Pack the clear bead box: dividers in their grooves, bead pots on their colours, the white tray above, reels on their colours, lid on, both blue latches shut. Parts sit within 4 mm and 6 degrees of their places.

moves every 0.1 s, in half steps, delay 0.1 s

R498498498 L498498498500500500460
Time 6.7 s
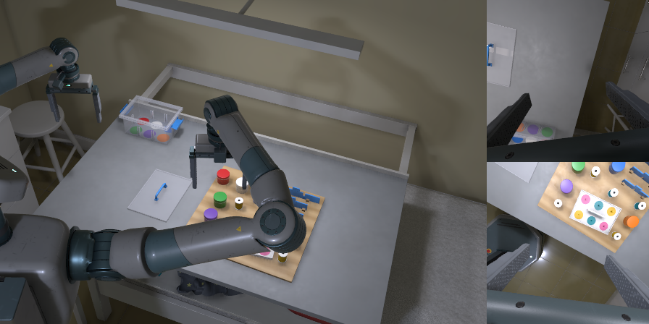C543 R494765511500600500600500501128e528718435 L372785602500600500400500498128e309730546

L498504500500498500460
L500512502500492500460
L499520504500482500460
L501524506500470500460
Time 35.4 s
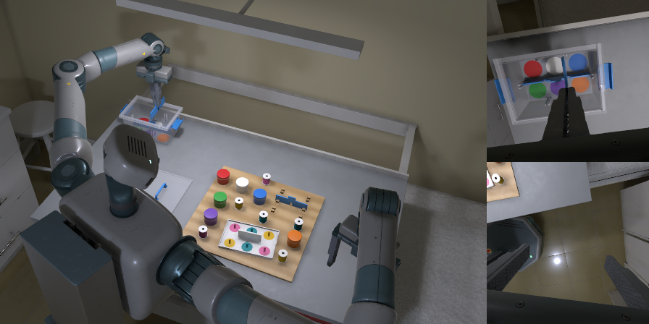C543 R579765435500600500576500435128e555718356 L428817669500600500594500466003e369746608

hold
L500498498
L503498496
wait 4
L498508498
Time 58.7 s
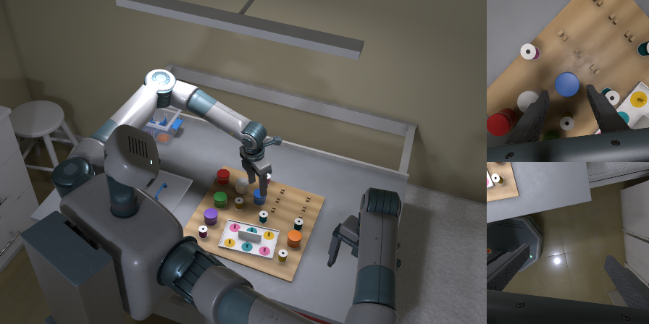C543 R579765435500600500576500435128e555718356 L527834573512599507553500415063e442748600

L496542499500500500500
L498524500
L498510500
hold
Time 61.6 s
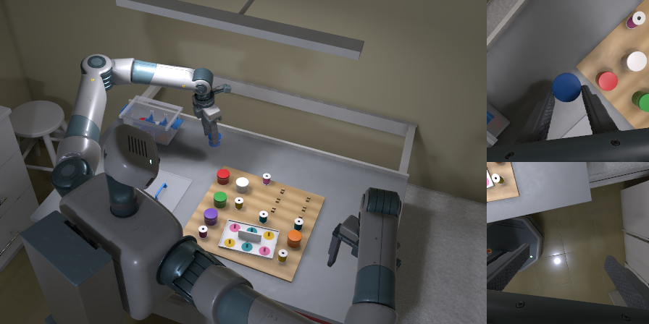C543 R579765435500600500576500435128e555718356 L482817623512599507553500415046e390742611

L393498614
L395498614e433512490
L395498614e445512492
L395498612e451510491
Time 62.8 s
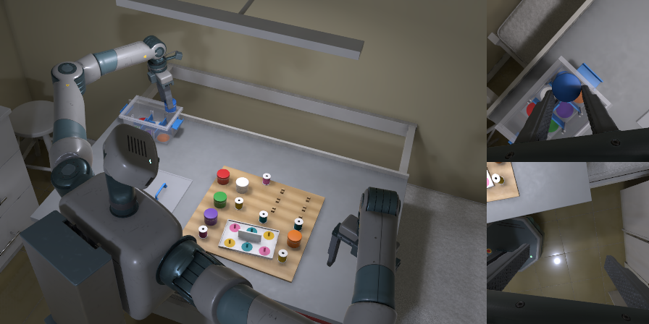C543 R579765436500600500576500435128e555718356 L438817671512599507553499415046e368748608

hold
hold
hold
hold
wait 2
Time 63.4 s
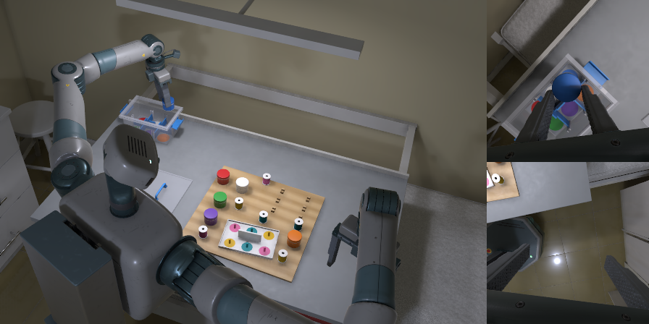C543 R579765435500600500576500435128e555718356 L436817673512599507553500415046e368748608

L501498496
hold
hold
L500498498
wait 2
L498510498500500498500
L498524498
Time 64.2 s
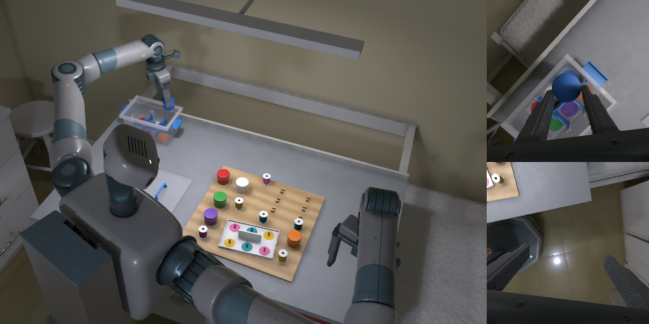C543 R579765435500600500576500435128e555718356 L436817673512599507553500415046e368748608

L498550498
L498570498
L498584498
L498586498
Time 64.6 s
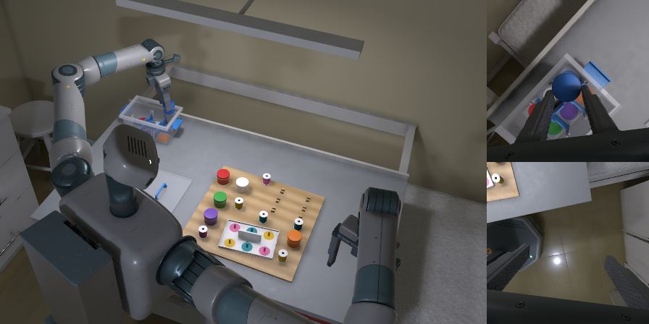C543 R579765435500600500576500435128e555718356 L436823673512599507553500415046e367751608

L498576498
L498566498
L498552498
L498544498
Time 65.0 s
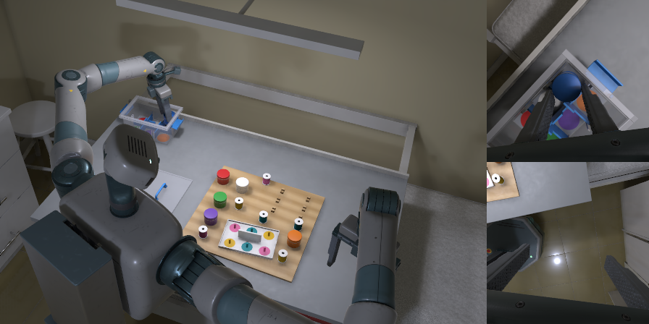C543 R579765436500600500576500435128e555718356 L436836673512599507553500415046e368756609

L498534498
L498526500
L500516500
hold
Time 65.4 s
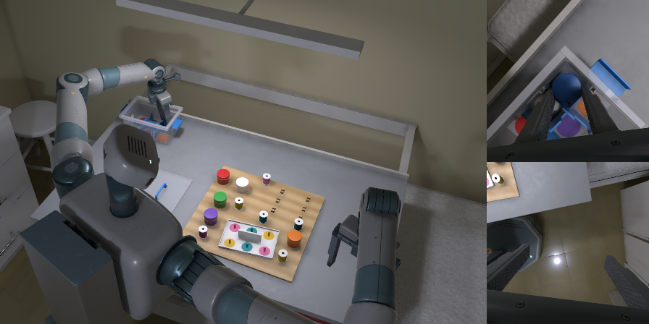C543 R579765436500600500576500435128e555718356 L436843673512599507553500415046e369759609

hold
L498498498
hold
hold
L498498498500500500510
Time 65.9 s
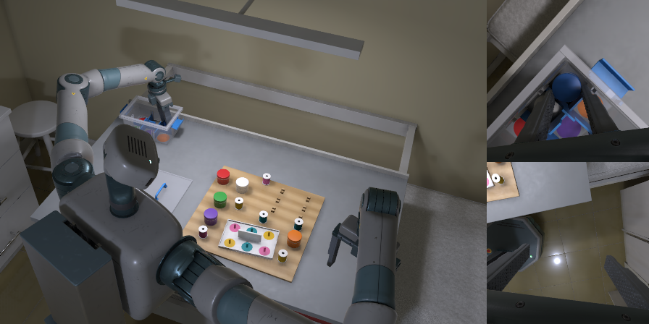C543 R579765435500600500576500435128e555718356 L436844673512599507553500415046e369760609

L498498498500500500503
L498490498
L498478498
L498450500
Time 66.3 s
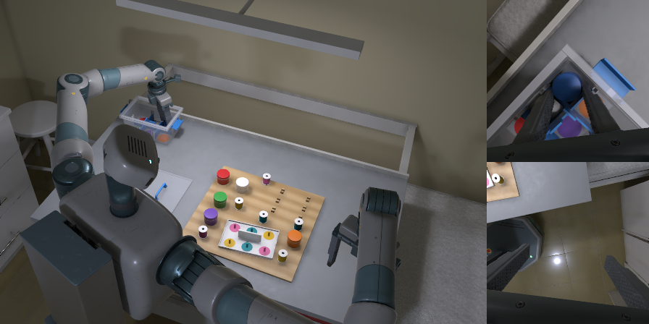C543 R579765435500600500576500435128e555718356 L436844673512599507553500415049e369759609

L498418500e496466497
L498396498e496456497
L500388498e500454498
L508402487500498500515e502456498
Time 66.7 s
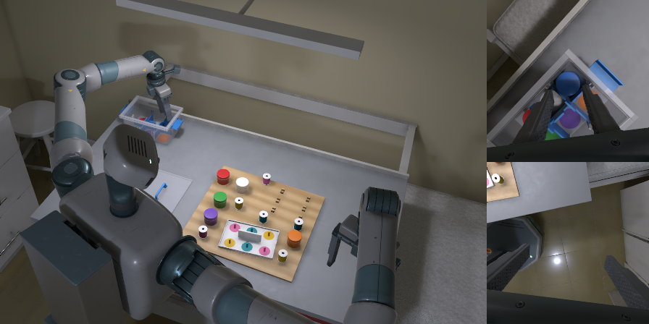C543 R579765435500600500576500435128e555718356 L436832673512599508553500415049e367755608

L522426471500496500500e502468498
L540454443500490500500e500474498
L560476418500482500500e506484501
L575490398500472500500
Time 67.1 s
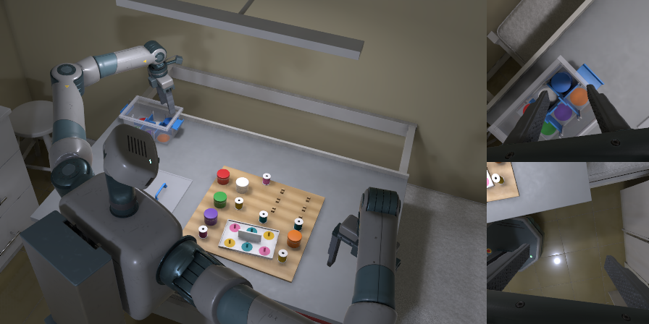C543 R579765436500600500576500435128e555718356 L440820668512599508556500417064e367749608

L584500389500466500500
L587506383498462500500
L585512383498462500500
L586516381498462500500e551488509
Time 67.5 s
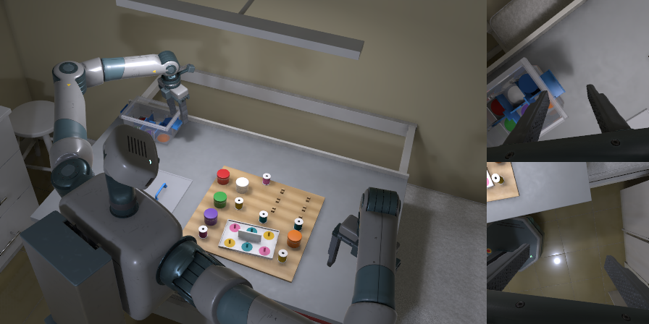C543 R579765435500600500576500435128e555718356 L454820651510599510570500428064e369747608

L585518383500462500500
L585520383500462500500
L585520383498460500500
L586520381498460498500
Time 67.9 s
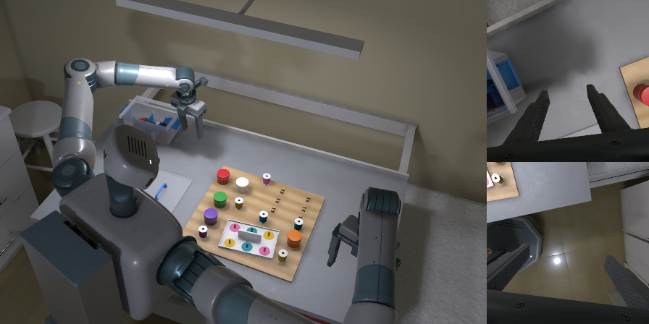C543 R579765435500600500576500435128e555718356 L467824633507599512583501444064e377746610

L585520383498460498500e600494506
L585522383500462498500e607494503
L585520383500462500500e617494498
L581520388500466500500e616498494
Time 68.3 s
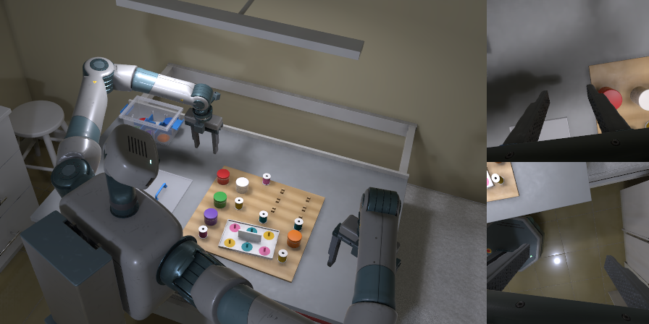C543 R579765435500600500576500435128e555718356 L481827615505599514593500463064e392745611

L573518399498472500500
L558514417498480500500
L541510439
L525506463
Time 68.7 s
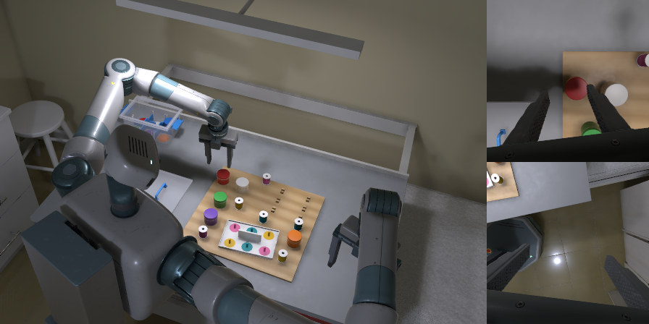C543 R579766435500600500576500435128e555718356 L493830599503599514597501477064e409745610

L513502482
hold
L500498498500500498500
hold
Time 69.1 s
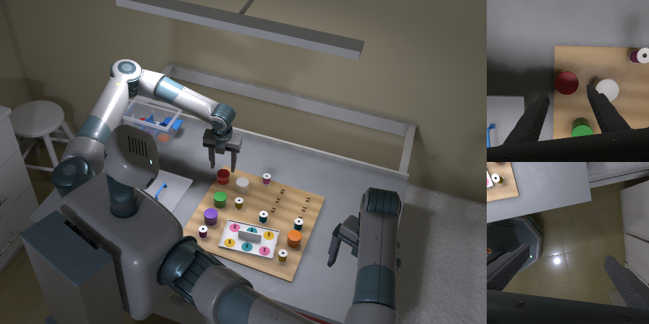C543 R579765435500600500576500435128e555718356 L496831596503599514598500479064e414745609

L496498499
hold
L496506499
L496520501
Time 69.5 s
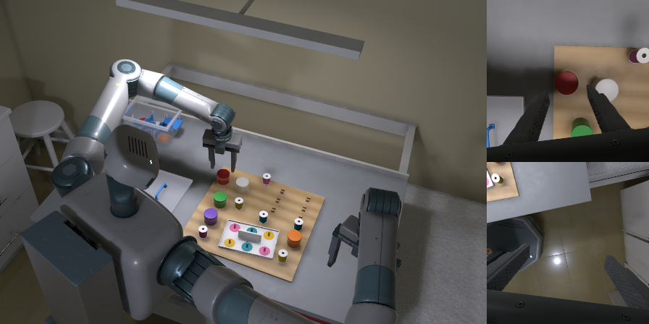C543 R579765435500600500576500435128e555718356 L496831596503599514598500479064e414745609

L496538501
L495556503
L496560501
L496550501
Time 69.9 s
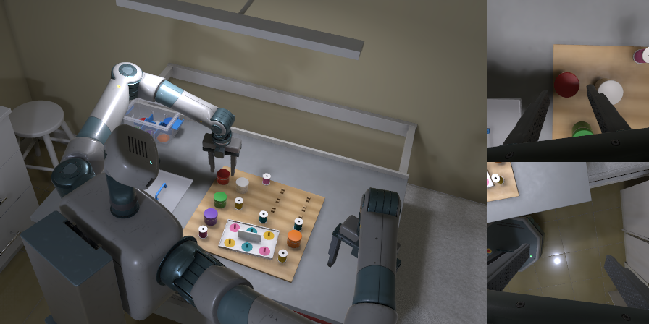C543 R579765435500600500576500435128e555718356 L495837596503599514598500479064e414748610

L498534500
hold
hold
hold
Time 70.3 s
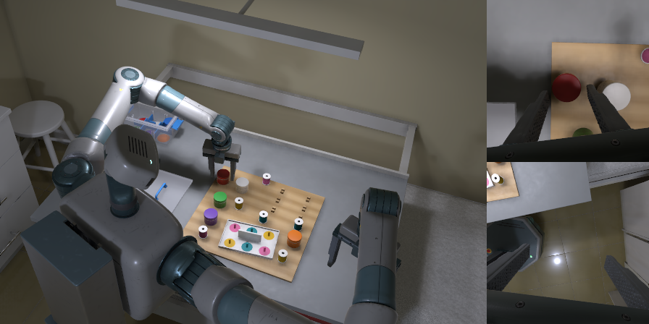C543 R579765435500600500576500435128e555718356 L495842596503599514598500479064e415752610

L496500499500500500493
hold
hold
hold
L498498500500500500488
